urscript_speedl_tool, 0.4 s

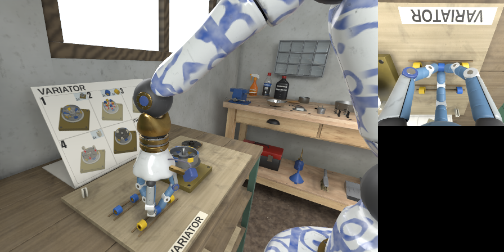R -63 323 367, 0 100 0, -88 0 -48, 8, tips 0 -14 146, 11 9 145, -7 4 143. Base. Camera 356, 1 32 95, 100 -5 0

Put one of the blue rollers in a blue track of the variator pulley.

speedl(in_tool([-0.008, -0.007, -0.047, -0.04, 0.01, -0.15]), a=5)
rq_move(255)
set_thumb([0.000, -0.004, 0.001])
set_index([0.007, 0.000, 0.002])
set_middle([-0.004, 0.002, 0.002])
set_base([0.000, 0.000, 0.000])
